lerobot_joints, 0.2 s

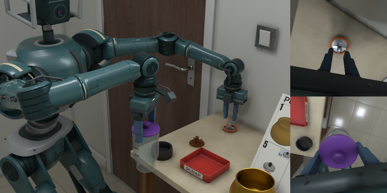R joints 110 32 -95 94 -73 95 -122, 466 -125 215, 0 0 -100, 5 -100 0, 82. L joints 94 38 -106 52 -79 80 -86, 602 357 61, 1 -1 -100, 99 -15 1, 26. Torso joints 385. Base. Camera 903 -986 781, -41 81 -43, 89 45 -1
{"right_j1.pos": 109.9, "right_j2.pos": 32.2, "right_j3.pos": -94.7, "right_j4.pos": 93.6, "right_j5.pos": -72.7, "right_j6.pos": 95.2, "right_j7.pos": -121.6, "right_grip.pos": 74, "left_j1.pos": 93.9, "left_j2.pos": 38.0, "left_j3.pos": -106.2, "left_j4.pos": 52.1, "left_j5.pos": -78.8, "left_j6.pos": 80.2, "left_j7.pos": -86.0, "left_grip.pos": 24, "t1.pos": 385.1, "forward.pos": 0.0, "left.pos": 0.0, "turn_left.pos": 0.0}

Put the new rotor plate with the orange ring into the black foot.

{"right_j1.pos": 109.9, "right_j2.pos": 32.2, "right_j3.pos": -94.6, "right_j4.pos": 93.6, "right_j5.pos": -72.7, "right_j6.pos": 95.2, "right_j7.pos": -121.6, "right_grip.pos": 64, "left_j1.pos": 92.5, "left_j2.pos": 37.5, "left_j3.pos": -106.2, "left_j4.pos": 51.2, "left_j5.pos": -78.9, "left_j6.pos": 79.1, "left_j7.pos": -86.4, "left_grip.pos": 24, "t1.pos": 385.1, "forward.pos": 0.0, "left.pos": 0.0, "turn_left.pos": 0.0}
